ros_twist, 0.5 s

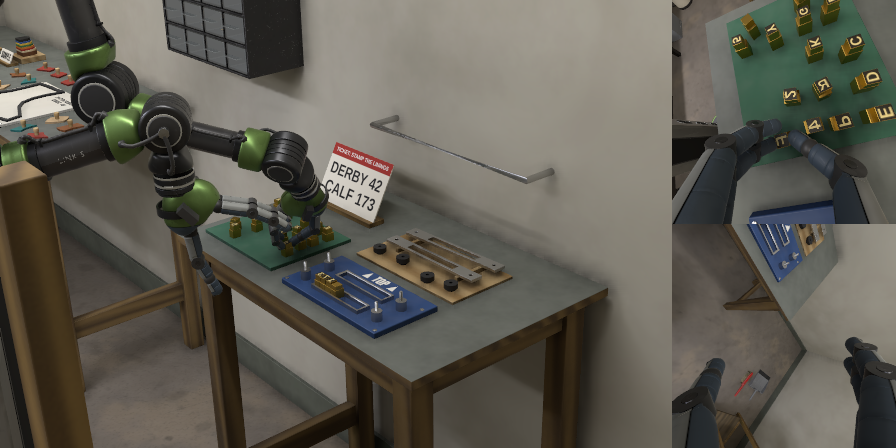R 361 -231 229, 67 -2 -74, 74 -2 67, 126, tips 0 -75 146, 12 74 147, -12 74 147. L 448 228 33, -30 40 -87, 95 18 -25, 8, tips 0 13 145, 12 -11 146, -12 -13 146. Base. Camera 348 -1615 888, 10 91 -41, 99 -13 -4

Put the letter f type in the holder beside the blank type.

right_twist: {linear: {x: 0.000, y: 0.000, z: 0.000}, angular: {x: 0.00, y: 0.00, z: 0.00}}
right_gripper: {position: 0.126}
right_thumb: {thumb_x: 0.000, thumb_y: 0.000, thumb_z: 0.000}
right_index: {index_x: 0.000, index_y: 0.000, index_z: 0.000}
right_middle: {middle_x: 0.000, middle_y: 0.000, middle_z: 0.000}
left_twist: {linear: {x: 0.000, y: 0.000, z: 0.039}, angular: {x: 0.00, y: 0.00, z: 0.01}}
left_gripper: {position: 0.000}
left_thumb: {thumb_x: 0.000, thumb_y: -0.004, thumb_z: 0.000}
left_index: {index_x: 0.000, index_y: 0.004, index_z: -0.001}
left_middle: {middle_x: 0.000, middle_y: 0.005, middle_z: -0.001}
cmd_vel: {linear: {x: 0.000, y: 0.000}, angular: {z: 0.000}}
